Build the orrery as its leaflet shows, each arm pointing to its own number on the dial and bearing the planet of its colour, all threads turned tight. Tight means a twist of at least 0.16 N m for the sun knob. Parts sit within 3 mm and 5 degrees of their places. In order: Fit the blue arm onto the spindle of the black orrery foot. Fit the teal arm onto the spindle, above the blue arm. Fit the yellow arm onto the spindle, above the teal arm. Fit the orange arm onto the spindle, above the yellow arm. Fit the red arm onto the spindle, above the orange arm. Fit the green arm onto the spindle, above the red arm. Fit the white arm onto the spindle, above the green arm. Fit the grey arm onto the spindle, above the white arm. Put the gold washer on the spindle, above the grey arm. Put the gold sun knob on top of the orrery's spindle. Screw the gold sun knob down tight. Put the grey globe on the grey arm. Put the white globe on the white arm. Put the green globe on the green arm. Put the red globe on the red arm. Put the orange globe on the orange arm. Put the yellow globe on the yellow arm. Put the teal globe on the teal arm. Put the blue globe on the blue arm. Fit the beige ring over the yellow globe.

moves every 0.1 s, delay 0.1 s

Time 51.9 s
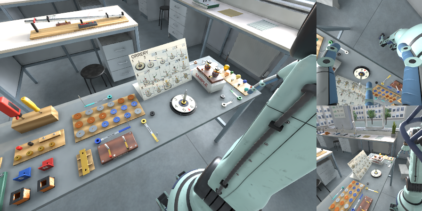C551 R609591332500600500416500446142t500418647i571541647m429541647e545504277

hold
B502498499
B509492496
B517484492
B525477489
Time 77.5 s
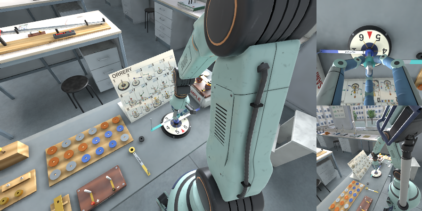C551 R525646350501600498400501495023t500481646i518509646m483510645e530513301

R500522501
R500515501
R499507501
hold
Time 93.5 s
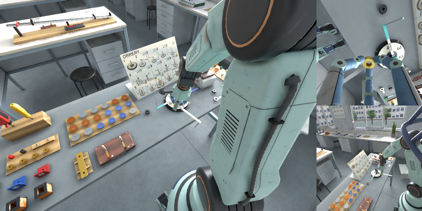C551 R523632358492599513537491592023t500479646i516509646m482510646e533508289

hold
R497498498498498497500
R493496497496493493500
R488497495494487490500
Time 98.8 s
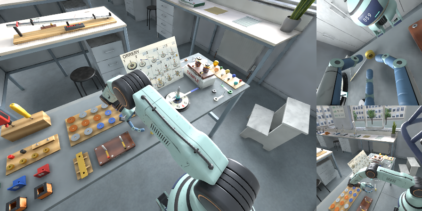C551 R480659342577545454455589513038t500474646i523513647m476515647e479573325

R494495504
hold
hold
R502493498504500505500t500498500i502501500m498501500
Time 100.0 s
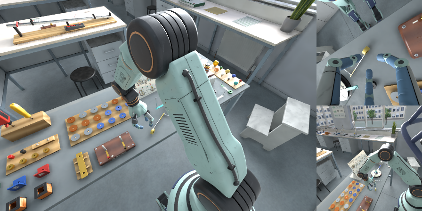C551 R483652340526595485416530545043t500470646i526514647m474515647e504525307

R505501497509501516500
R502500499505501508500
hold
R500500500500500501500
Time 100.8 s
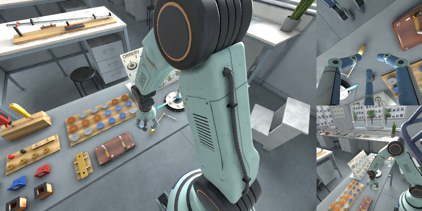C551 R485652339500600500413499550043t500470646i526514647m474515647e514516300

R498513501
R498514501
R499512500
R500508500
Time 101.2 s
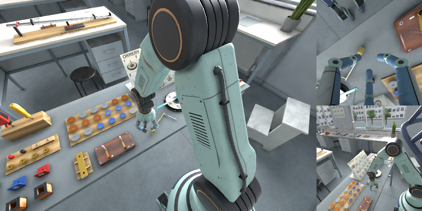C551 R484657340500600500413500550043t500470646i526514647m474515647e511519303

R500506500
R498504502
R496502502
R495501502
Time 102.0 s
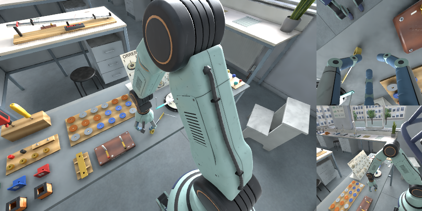C551 R482659341500600500413500550042t500472646i526514647m474515647e509521305

R495501503
R497493501t500498501
R499485500
R500482500
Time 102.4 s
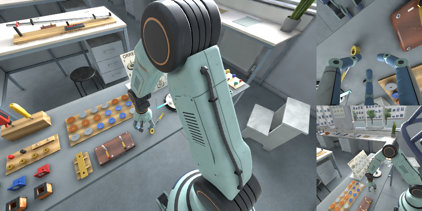C551 R480658342500600500413500550043t500471647i526514647m474515647e508522305

R501485500
R500491500t500501499
hold
hold
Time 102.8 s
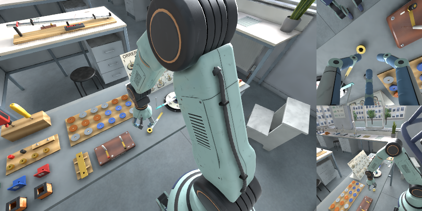C551 R480652342500600500413500550043t500470647i526514647m474515647e511518302

hold
R502495499500497500500
R504492499500492500500
R507496497500486500500
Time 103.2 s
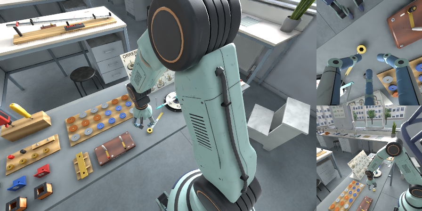C551 R481651342500600500411499546042t500471646i526514647m474515647e512518301

R509504496500480499500
R510510495500476499500
R511513495499475500500
R509512496499480500500
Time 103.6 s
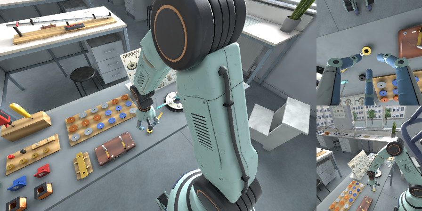C551 R485653340500600500401500517042t500471646i526514647m474515647e513517301

R507510497500486500500
R503505498
hold
R500500500
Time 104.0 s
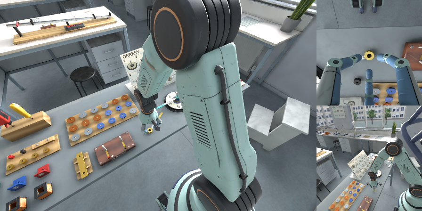C551 R487657339500600500400500500042t500471646i526514647m474515647e512518303

hold
R500501500
R500507500
R500514500500501500500
R500518500
R500518500500501500500
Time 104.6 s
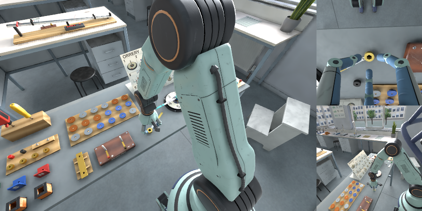C551 R487661339500600500400500501042t500471646i526514647m474515647e510521306

R500514500
R500510500500501500500
R500506500
R500502500
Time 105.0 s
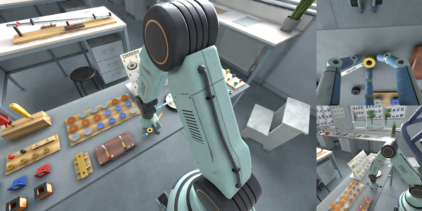C551 R487666339500600500400500502042t500471646i526514647m474515647e508524309

hold
Rt500504500i496498500m504498500
hold
Rt500504500i496498500m504498500
Rt500504500i496498500m504498500
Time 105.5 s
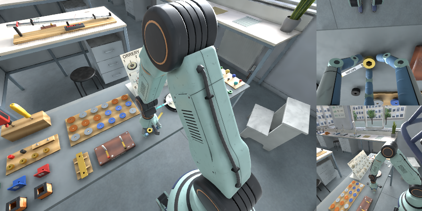C551 R487666339500600500400500502038t500474646i524513646m476513646e508524309

Rt500504500i496498500m504498500
Rt500504500i496498500m504498500
Rt500504500i496498500m504498500
Rt500504500i496498500m504498500
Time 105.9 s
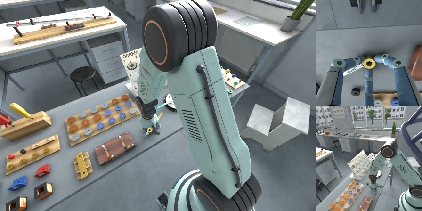C551 R487666339500600500400500502029t500478646i520511646m480511646e508524309

Rt500501500i499500500m501499500
Rt500507497i490495495m510494495
Rt500514493i481490489m519489489
Rt500518490i476487485m524486485
R500500500t500517491i477487486m523487486
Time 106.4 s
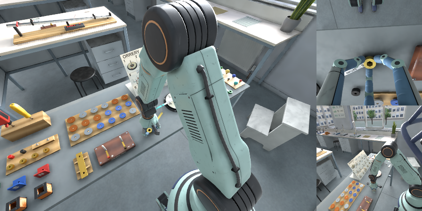C551 R487666339500600500400500502025t500481646i518510646m482510646e508524309

R500496500i478488487
R500491500
R500485500
R500481500
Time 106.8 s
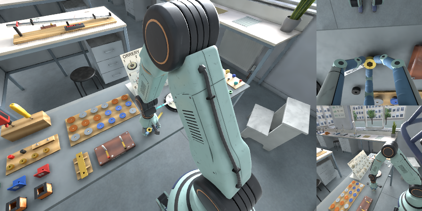C551 R487664339500600500400500502023t500482645i518510645m482510646e510522307

R500482500
R500485500
R500492500
hold
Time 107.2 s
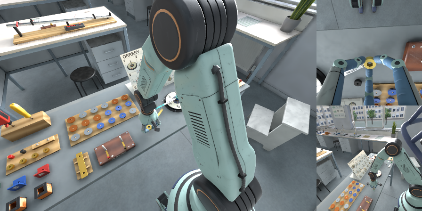C551 R487657339500600500400500502023t500482645i518510645m482510646e512518303

R500500500
hold
R500498500
R502489502500501500500
R504479505500504500500
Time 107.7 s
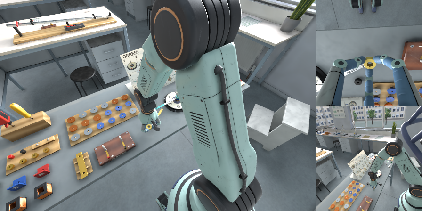C551 R487656339500600500400500502023t500482645i518510645m482510646e513517301

R511471513500512499500
R518466523500520499500
R525468531500526500500
R530472537501531500500
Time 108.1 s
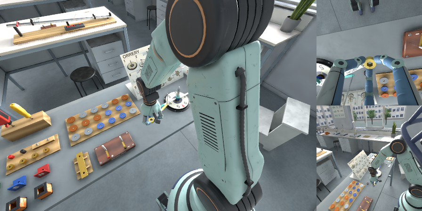C551 R493642347500600500403500524023t500482645i518510645m482510646e521513297

R532477540501533499500
R533480542500533499500m524488486
R534484543500533499500
R534486544501534499500
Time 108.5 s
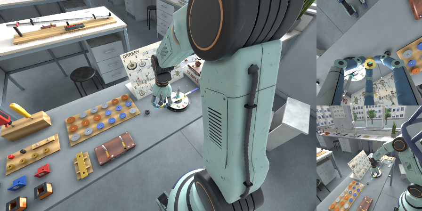C551 R505633362500600500422500563023t500482645i518510645m482510646e526513300

R534488544501534499500
R534490543501532499500
R533492541501530499500
R530494537501526499500
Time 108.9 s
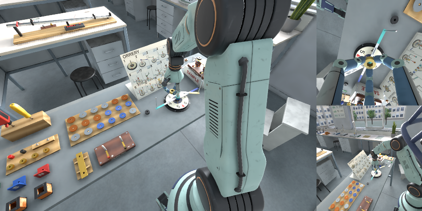C551 R522627384500600500469501595023t500482645i518510645m482511646e531519312

R522496528501519500500
R514497518501513500500i477489487
R507498509501507499500
hold
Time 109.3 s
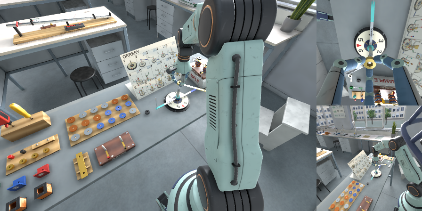C551 R531626394500600500493501600023t500482645i518510645m482511646e534523316

R500500500
hold
R500502500
R499511500500501500500
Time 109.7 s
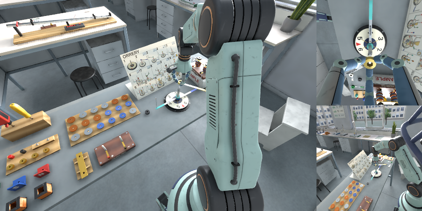C551 R531626394501600500495500600023t500482645i518510645m482511646e534523317

R498520500500502500500
R498523500
R499524500
R500524500
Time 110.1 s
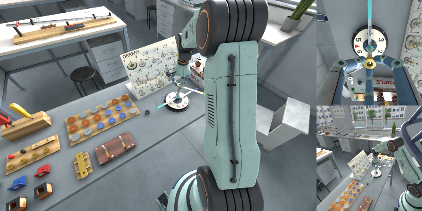C551 R531633394501600500497500600023t500482645i518510645m482511646e533525320

R500526500
R500531501
R500535501i476490487
R500529501
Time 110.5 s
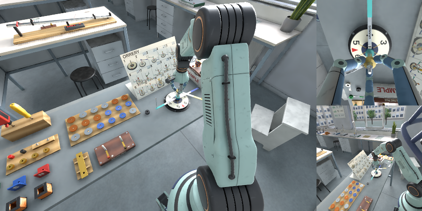C551 R531645395501600500497500600023t500482645i518510645m482510646e533530325

R500519501
R500509500
hold
hold
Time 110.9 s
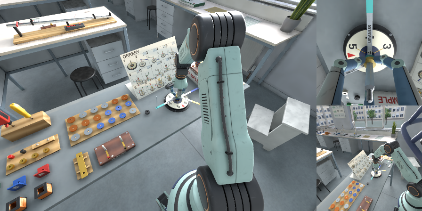C551 R531654395501600500497500600023t500482645i518510645m482510646e533534329

Rt500508496i488494494m513494494
Rt500499500i500499500m501500500
Rt500498500i502501500m498501500
Rt500496500i503502500m497502500
Rt500493500i505504500m495503500
Rt500492500i505504500m495503500
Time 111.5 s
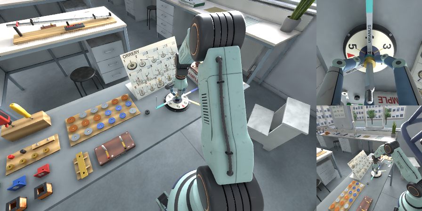C551 R531654394501600500497500600030t500478646i521511646m480512646e533534329

Rt500495501i503502501
hold
R500494500m499500501
R500483500
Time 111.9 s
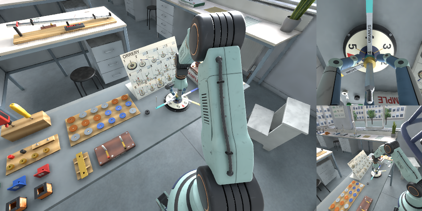C551 R531654394501600500497500600041t500472646i525514646m475514646e533534329

R500469500
R500456500
R500449500
R500448500
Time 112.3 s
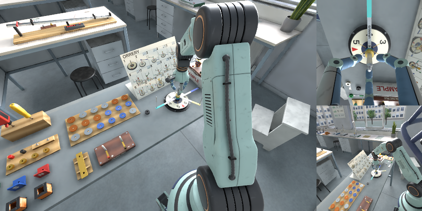C551 R531636395501600500497500600041t500472647i524514647m475514647e533526321

R500455500
R500468500
R500481500
hold
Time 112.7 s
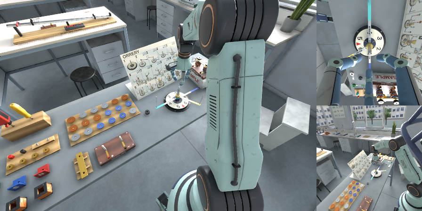C551 R531621395501600500497500600041t500472647i524514647m475514647e534522316

R500499500
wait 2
B501499500
B502497500
B503494500
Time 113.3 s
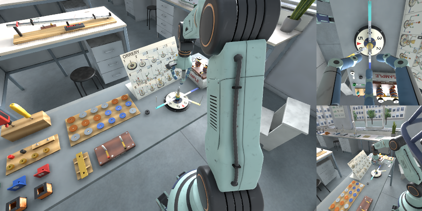C551 R531620395501600500497500600041t500472647i524514647m475514647e534521315

B504490500
B506486500
B507484500
B508481500
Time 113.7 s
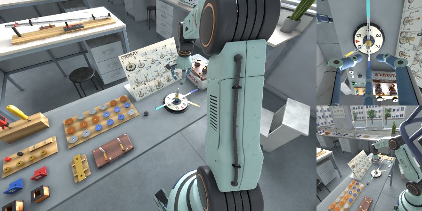C551 R531620395501600500497500600041t500472647i524514647m475514647e534521315

B510478500
B511475500
B512473500
B513470500
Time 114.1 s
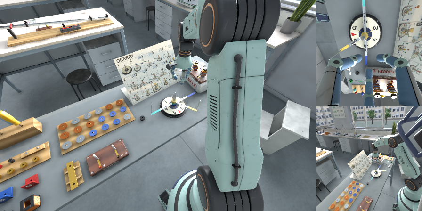C551 R531620394501600500497500600041t500472647i524514647m475514647e535521317

B515468500
B516466500
B516466500
B516464500
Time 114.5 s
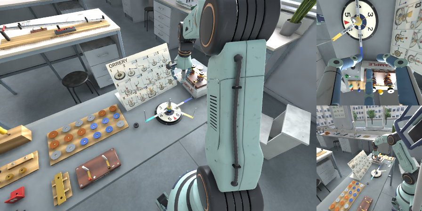C551 R531620394501600500497500600041t500472647i524514647m475514647e534521315

B516463500
B516462500
B517462500
B517462501
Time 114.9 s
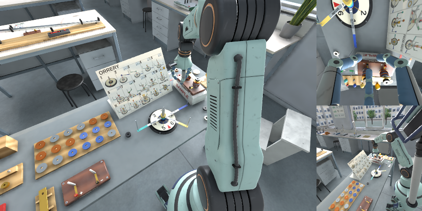C551 R531621394501600500497500600041t500472647i524514647m475514647e534521315

B517462501
B517462500
B517463500
B517463500
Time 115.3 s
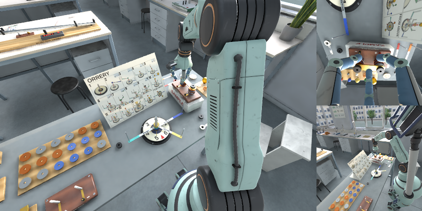C551 R531621394501600500497500600041t500472647i524514647m475514647e534521315

B516465500
B515466500
B514468500
B513470500
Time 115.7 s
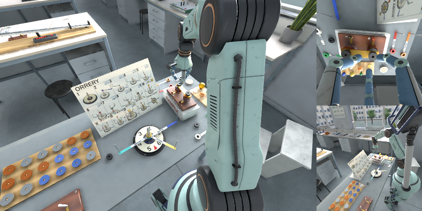C551 R531621394501600500497500600041t500472647i524514647m475514647e534521315

B512473500
B512475500
B510478500
B509480500
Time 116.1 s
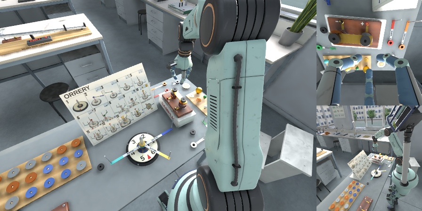C551 R531621394501600500497500600041t500472647i524514647m475514647e534521315

B507483500
B506486500
B505490500
B503493500
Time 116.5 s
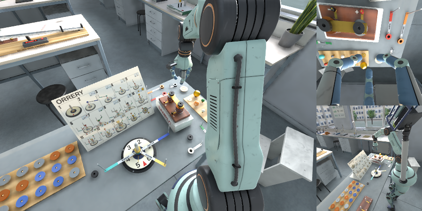C551 R531621394501600500497500600041t500472647i524514647m475514647e534521315

hold
hold
hold
hold
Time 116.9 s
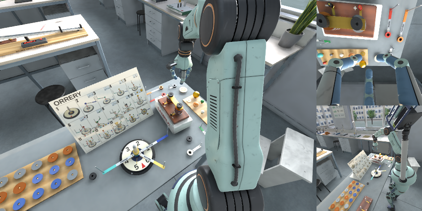C551 R531620395501600500497500600041t500472647i524514647m475514647e534521315

hold
hold
hold
hold
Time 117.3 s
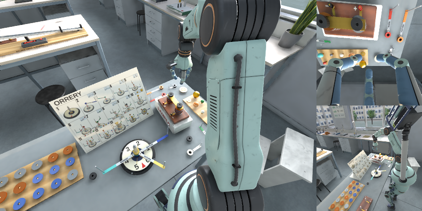C551 R531621394501600500497500600041t500472647i524514647m475514647e534521315

R495507506t500499500i501501500m500501500
R489514513
R483523521500499500500
R478529527
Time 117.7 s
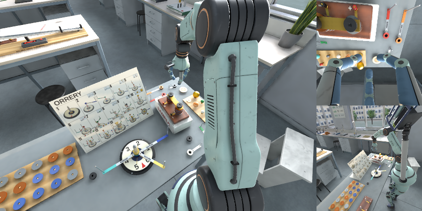C551 R527625398501600500497500600042t500471647i525515647m475515647e533524318

R474534531
R473536533
R473536533501500501500
R473536533
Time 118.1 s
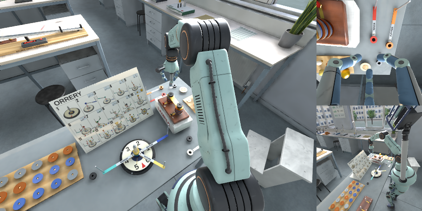C551 R515641414501600499496501600042t500471647i525515647m475515647e527543335

R474535531
R477531528501501501500
R483523521
R489515514
